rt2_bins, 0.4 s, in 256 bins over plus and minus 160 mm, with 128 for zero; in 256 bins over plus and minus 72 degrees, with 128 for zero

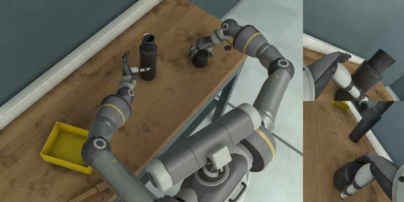R 587 -548 50, 0 0 -100, 74 67 0, 81, tips 13 -10 103, 18 89 104, 3 90 105, -11 90 102, -24 88 86. L 727 -267 161, -4 -98 -21, -100 4 0, 81, tips 14 20 99, 19 -103 97, 3 -108 100, -12 -105 96, -27 -96 80. Camera 120 377 1288, 33 -40 -85, -75 -66 2

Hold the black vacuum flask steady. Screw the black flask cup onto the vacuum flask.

0 128 128 126 128 128 128 0 128 128 128 128 128 128 128 128 128 128 128 128 128 128 128 127 89 119 128 128 128 0 128 128 128 128 128 128 128 128 128 128 128 128 128 128 128
